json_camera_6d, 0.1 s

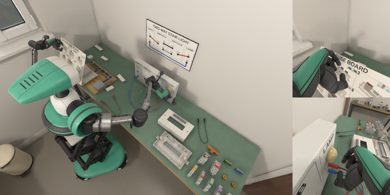R 169 -19 1285, 29 31 91, 69 59 -42, 13, tips 17 27 106, 17 67 108, 6 43 74, -10 40 65, -22 40 58. L -692 -418 1287, 56 27 79, 21 87 -44, 13, tips 17 -27 106, 17 -67 107, 7 -43 74, -10 -40 66, -22 -39 60. Base. Camera 1146, 2 -59 -80
{"right": {"position": [0.169, -0.019, 1.285], "rotation": [0.663, -0.748, 0.043, 0.692, 0.589, -0.418], "gripper": 0.013, "thumb": [0.017, 0.027, 0.106], "index": [0.017, 0.067, 0.108], "middle": [0.006, 0.043, 0.074], "ring": [-0.010, 0.040, 0.065], "little": [-0.022, 0.040, 0.058]}, "left": {"position": [-0.692, -0.418, 1.287], "rotation": [0.804, -0.412, -0.429, 0.209, 0.871, -0.444], "gripper": 0.013, "thumb": [0.017, -0.027, 0.106], "index": [0.017, -0.067, 0.107], "middle": [0.007, -0.043, 0.074], "ring": [-0.010, -0.040, 0.066], "little": [-0.022, -0.039, 0.060]}, "base": [0.000, 0.000, 0.000]}

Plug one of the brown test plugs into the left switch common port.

{"right": {"position": [0.125, -0.028, 1.262], "rotation": [0.597, -0.799, 0.078, 0.760, 0.531, -0.374], "gripper": 0.013, "thumb": [0.017, 0.026, 0.107], "index": [0.017, 0.067, 0.108], "middle": [0.006, 0.043, 0.074], "ring": [-0.010, 0.040, 0.066], "little": [-0.022, 0.040, 0.059]}, "left": {"position": [-0.692, -0.417, 1.287], "rotation": [0.804, -0.412, -0.430, 0.209, 0.871, -0.444], "gripper": 0.013, "thumb": [0.017, -0.027, 0.106], "index": [0.017, -0.068, 0.107], "middle": [0.007, -0.043, 0.074], "ring": [-0.010, -0.040, 0.066], "little": [-0.021, -0.039, 0.060]}, "base": [0.000, 0.000, 0.000]}
